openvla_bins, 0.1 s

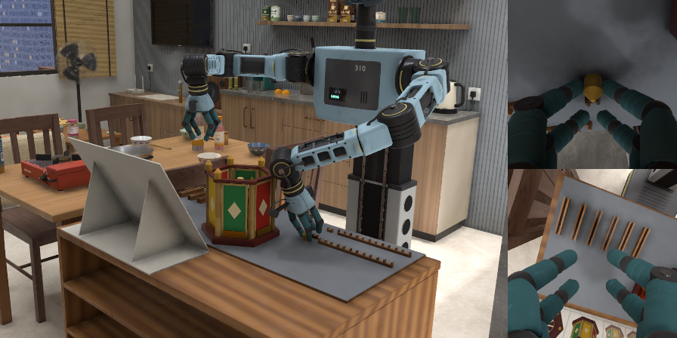R -163 -110 1790, 5 91 40, 92 11 -38, 29, tips 18 -23 131, 19 22 131, -19 23 131, -19 -23 131. L 155 170 1554, 36 83 41, -44 -24 86, 15, tips 19 16 131, 19 -15 132, -19 -11 131, -19 13 131. Base. Camera 590, 2 -97 -25

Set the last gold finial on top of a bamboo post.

128 128 128 128 128 128 66 128 128 128 128 128 128 128 128 128 128 128 128 128 123 127 128 128 128 34 128 128 128 128 128 128 128 129 128 128 127 128 128 128 128
